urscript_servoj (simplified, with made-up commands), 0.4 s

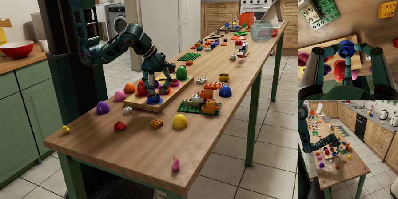R joints -12 -8 127 32 -93 135, 339 111 74, 0 0 -100, -40 -91 0, 38, tips 0 -27 153, 23 14 153, -24 14 153. Torso joints 766. Base. Camera 1096 -502 487, -72 55 -41, 63 77 -8
servoj([-0.2013, -0.1326, 2.2126, 0.5502, -1.6190, 2.3475])
rq_move(190)
set_thumb([0.000, -0.027, 0.153])
set_index([0.023, 0.014, 0.153])
set_middle([-0.024, 0.014, 0.153])
set_torso([0.766])
set_base([0.000, 0.000, 0.0000])

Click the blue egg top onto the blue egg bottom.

servoj([-0.2002, -0.1206, 2.2358, 0.5519, -1.6503, 2.3663])
set_middle([-0.023, 0.014, 0.153])
set_base([0.000, 0.000, 0.0005])
